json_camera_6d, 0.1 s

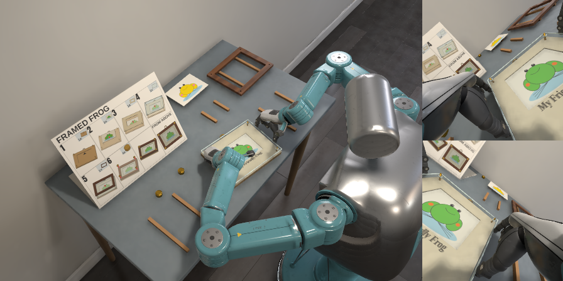R 210 -31 1515, -6 63 77, -63 -63 46, 57, tips 12 -1 124, 14 97 125, 6 44 72. L 17 95 1423, 6 55 83, 64 62 -46, 58, tips 12 2 124, 14 -97 126, 6 -44 73. Base. Camera 1234, -1 -60 -80
{"right": {"position": [0.210, -0.031, 1.515], "rotation": [-0.777, 0.458, -0.432, -0.627, -0.627, 0.463], "gripper": 0.057, "thumb": [0.012, -0.001, 0.124], "index": [0.014, 0.097, 0.125], "middle": [0.006, 0.044, 0.072]}, "left": {"position": [0.017, 0.095, 1.423], "rotation": [0.768, -0.559, 0.313, 0.638, 0.620, -0.457], "gripper": 0.058, "thumb": [0.012, 0.002, 0.124], "index": [0.014, -0.097, 0.126], "middle": [0.006, -0.044, 0.073]}, "base": [0.000, 0.000, 0.000]}

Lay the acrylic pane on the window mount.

{"right": {"position": [0.207, -0.030, 1.514], "rotation": [-0.775, 0.457, -0.437, -0.629, -0.625, 0.462], "gripper": 0.057, "thumb": [0.016, -0.002, 0.125], "index": [0.016, 0.097, 0.126], "middle": [0.006, 0.044, 0.073]}, "left": {"position": [0.018, 0.094, 1.424], "rotation": [0.770, -0.560, 0.307, 0.635, 0.623, -0.457], "gripper": 0.058, "thumb": [0.016, 0.002, 0.125], "index": [0.015, -0.097, 0.126], "middle": [0.006, -0.044, 0.073]}, "base": [0.000, 0.000, 0.000]}
